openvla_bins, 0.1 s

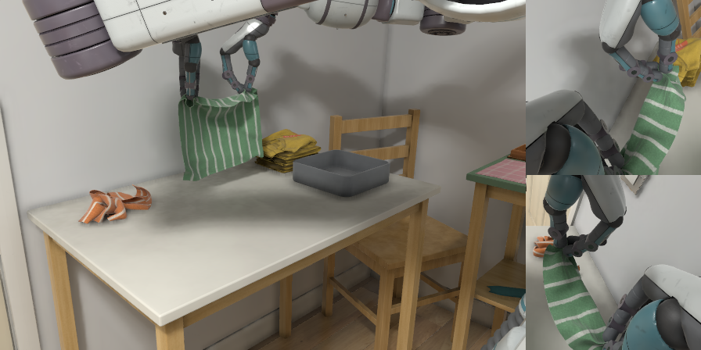R -48 -235 1256, 15 95 27, -97 9 22, 0, tips 22 52 152, 29 70 154, 5 68 153. L -173 -199 1143, 1 99 16, 12 16 -98, 0, tips 21 -52 151, 29 -69 154, 6 -67 152. Camera 439, 0 -95 -30

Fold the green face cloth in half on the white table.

125 128 131 128 128 129 0 128 128 128 128 128 128 128 128 128 125 128 131 128 128 128 0 128 128 128 128 128 128 128 128 128
